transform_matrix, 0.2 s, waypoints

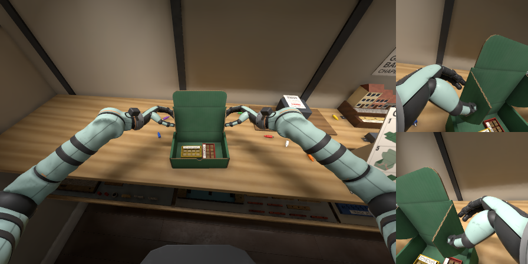R 550 -109 1005, 0 88 -47, 100 0 0, 41, tips 12 12 104, 18 66 105, 3 66 105. L 549 95 1005, 0 -88 -47, -100 0 0, 41, tips 12 -13 104, 18 -66 105, 4 -66 105. Base. Head 0 39. Camera 148 0 1363, 69 0 -73, 0 -100 0
right matrix: -0.002 1.000 -0.004 0.550 0.470 0.005 0.882 -0.109 0.882 0.000 -0.470 1.005; gripper: 0.041; thumb: 0.012 0.012 0.104; index: 0.018 0.066 0.105; middle: 0.003 0.066 0.105
left matrix: 0.002 -1.000 0.003 0.549 -0.474 -0.003 -0.881 0.095 0.881 0.001 -0.474 1.005; gripper: 0.041; thumb: 0.012 -0.013 0.104; index: 0.018 -0.066 0.105; middle: 0.004 -0.066 0.105
base: 0.000 0.000 0.000
head: -0.002 0.682

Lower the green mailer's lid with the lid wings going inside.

right matrix: -0.002 1.000 -0.004 0.550 0.469 0.004 0.883 -0.085 0.883 0.000 -0.469 1.006
left matrix: 0.002 -1.000 0.004 0.548 -0.473 -0.004 -0.881 0.071 0.881 0.000 -0.473 1.005; gripper: 0.040; thumb: 0.013 -0.013 0.104
